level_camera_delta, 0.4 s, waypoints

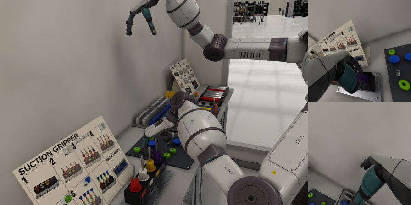R -70 87 1226, 0 100 0, -91 0 42, 119, tips 21 -14 152, 30 130 154, 6 130 155. L -11 555 846, 1 100 -2, 100 -1 9, 21, tips 22 -37 153, 34 -80 154, 9 -78 154. Base. Camera 670, -1 36 93, 100 4 0

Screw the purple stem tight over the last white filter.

R499501500 L499500499502593499485t503472490i499510497m499513494 B500500500
